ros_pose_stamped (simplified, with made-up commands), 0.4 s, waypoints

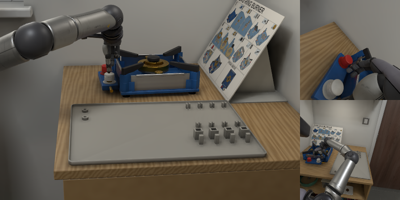R 514 34 82, 0 0 -100, 16 99 0, 59, tips 12 4 105, 20 75 106, 5 75 105, -9 34 55. Base. Camera 360 -1479 549, 17 92 -36, 98 -18 2
pose: {position: {x: 0.5139, y: 0.0339, z: 0.0821}, orientation: {x: 0.082, y: 0.997, z: 0.001, w: 0.001}}
gripper: {position: 0.0589}
thumb: {thumb_x: 0.0124, thumb_y: 0.0036, thumb_z: 0.1048}
index: {index_x: 0.0202, index_y: 0.0753, index_z: 0.1056}
middle: {middle_x: 0.0051, middle_y: 0.0750, middle_z: 0.1054}
ring: {ring_x: -0.0085, ring_y: 0.0341, ring_z: 0.0553}
base: {forward: 0.0000, left: 0.0000, turn_left: 0.000}

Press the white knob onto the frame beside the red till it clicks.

pose: {position: {x: 0.4981, y: -0.0052, z: 0.1577}, orientation: {x: 0.087, y: 0.996, z: -0.001, w: 0.002}}
gripper: {position: 0.0599}
thumb: {thumb_x: 0.0124, thumb_y: 0.0030, thumb_z: 0.1047}
index: {index_x: 0.0203, index_y: 0.0757, index_z: 0.1055}
middle: {middle_x: 0.0051, middle_y: 0.0755, middle_z: 0.1054}
ring: {ring_x: -0.0085, ring_y: 0.0341, ring_z: 0.0554}
base: {forward: -0.0001, left: 0.0000, turn_left: -0.001}
